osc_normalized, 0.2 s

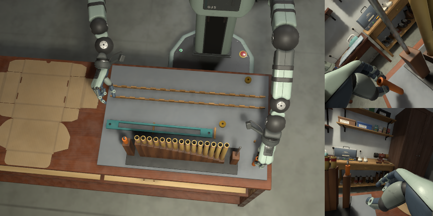R 542 -406 225, 58 44 -68, 76 -59 27, 19, tips 13 17 105, 13 62 105, 5 36 62, -8 34 55. L 705 183 108, 0 -8 -100, -100 1 0, 10, tips 12 -26 104, 20 -50 106, 6 -48 105, -8 -34 50. Base. Camera 1066 -74 1664, -33 -8 -94, -10 99 -5

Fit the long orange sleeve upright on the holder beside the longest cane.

[0.000, 0.000, 0.000, 0.000, 0.000, 0.000, 0.53, 0.000, 0.000, 0.000, 0.000, 0.000, 0.000, 0.000, 0.000, 0.000, 0.000, 0.000, 0.000, -0.001, 0.004, 0.077, 0.000, 0.000, 0.000, 1.00, 0.000, 0.000, 0.000, 0.000, 0.000, 0.000, 0.000, 0.000, 0.000, 0.000, -0.006, -0.004, 0.000, 0.000, 0.000]
